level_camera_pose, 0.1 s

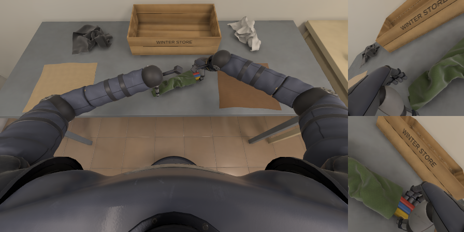R 129 579 496, 0 100 1, -35 -1 94, 41, tips 15 22 124, 21 78 125, 4 78 125, -13 78 122, -27 74 109. L -95 553 405, 0 100 0, 35 0 -93, 79, tips 15 -1 125, 21 -95 126, 4 -96 126, -12 -96 122, -28 -97 106. Base. Head 0 66. Camera 596, 0 91 41, 100 0 0
R532645374500600501465499594041t500500500i500500500m500500500r500500500l500500500 L476638351500600500535500407079t500500500i500500500m500500500r500500500l500500500 B500500500 E500500

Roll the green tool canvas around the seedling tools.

R532645374500600501465499594026t502521494i500487498m500494499r500498499l500501500 L477642352500600500536500407079t500502499i500500499l500499500
